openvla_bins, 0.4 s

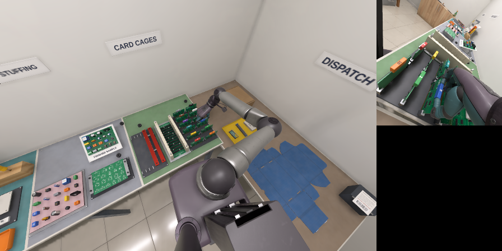R 104 -33 930, -1 56 83, -88 39 -28, 23, tips 16 20 106, 17 73 108, 6 44 75, -10 41 66, -21 39 59. Base. Camera 824, 0 -55 -84

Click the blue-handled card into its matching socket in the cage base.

128 121 118 128 128 128 19 129 132 127 129 123 126 127 128 125 128 128 125 128 128 125 128 128 128
